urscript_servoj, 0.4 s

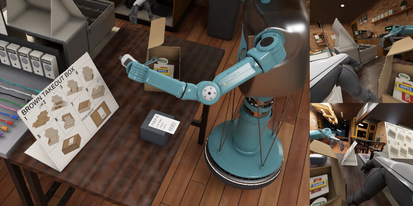R joints 77 38 -53 60 115 -65 -22, 631 -182 975, -20 58 -79, 78 58 23, 86, tips 15 -4 124, 22 97 126, 4 97 126. L joints 69 30 -29 61 94 -76 -17, 632 183 976, -19 -58 -79, -79 57 -22, 84, tips 15 3 124, 21 -96 126, 4 -96 125. Torso joints 249. Base. Camera 467 1506 2078, 4 -71 -71, -100 -7 2
servoj([1.3504, 0.6587, -0.9297, 1.0445, 1.9992, -1.1426, -0.3838]) # right
rq_move(27) # right
set_thumb([0.015, -0.004, 0.124]) # right
set_index([0.022, 0.097, 0.126]) # right
set_middle([0.004, 0.097, 0.126]) # right
servoj([1.2025, 0.5271, -0.5128, 1.0636, 1.6414, -1.3241, -0.3033]) # left
rq_move(32) # left
set_thumb([0.015, 0.003, 0.124]) # left
set_index([0.021, -0.096, 0.126]) # left
set_middle([0.004, -0.096, 0.125]) # left
set_torso([0.249])
set_base([0.000, 0.000, 0.0000])

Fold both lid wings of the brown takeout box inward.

servoj([1.3553, 0.6555, -0.9724, 1.1033, 1.9975, -1.0847, -0.3344]) # right
servoj([1.1882, 0.5073, -0.5259, 1.1132, 1.6173, -1.2921, -0.2545]) # left
rq_move(33) # left
